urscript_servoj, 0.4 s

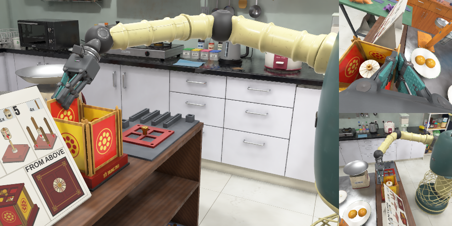R joints 101 17 80 78 134 43 -43, 845 238 203, 2 78 -63, 100 -3 0, 3. Torso joints 538. Base. Camera 209 948 468, 38 -87 -31, -91 -41 1
servoj([1.7629, 0.2953, 1.4001, 1.3686, 2.3402, 0.7532, -0.7568])
rq_move(248)
set_torso([0.538])
set_base([0.000, 0.000, 0.0000])

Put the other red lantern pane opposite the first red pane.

servoj([1.7205, 0.2984, 1.3847, 1.3811, 2.3115, 0.7124, -0.7640])
rq_move(216)
set_base([0.000, 0.000, 0.0001])
